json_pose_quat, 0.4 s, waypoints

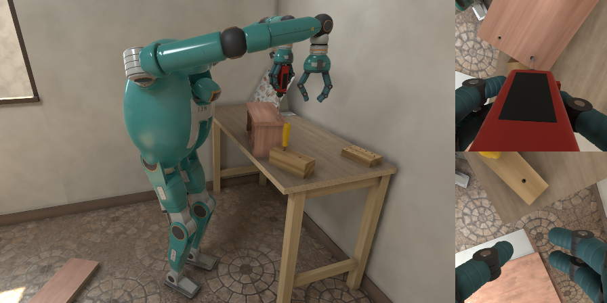R 564 39 1094, 2 1 -100, 93 37 2, 30, tips 0 -24 146, 12 23 147, -12 23 147. L 402 193 1097, -2 -3 -100, 54 84 -4, 35, tips 0 25 144, 12 -27 146, -12 -26 146. Base. Camera 713 -1000 1325, -39 83 -41, 90 43 1
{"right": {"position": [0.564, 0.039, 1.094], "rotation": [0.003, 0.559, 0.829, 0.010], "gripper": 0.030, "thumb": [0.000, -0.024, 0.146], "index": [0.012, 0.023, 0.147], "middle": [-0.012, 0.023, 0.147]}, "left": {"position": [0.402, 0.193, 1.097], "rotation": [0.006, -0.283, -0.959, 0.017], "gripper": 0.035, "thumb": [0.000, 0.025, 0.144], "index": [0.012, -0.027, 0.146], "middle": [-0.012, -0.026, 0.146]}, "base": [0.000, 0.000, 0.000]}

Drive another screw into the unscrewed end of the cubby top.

{"right": {"position": [0.564, 0.038, 1.094], "gripper": 0.031, "thumb": [0.000, -0.025, 0.145], "index": [0.012, 0.024, 0.146], "middle": [-0.012, 0.024, 0.146]}, "left": {"position": [0.401, 0.193, 1.092], "gripper": 0.020, "thumb": [0.000, -0.019, 0.117], "index": [0.012, 0.012, 0.129], "middle": [-0.012, 0.012, 0.129]}}
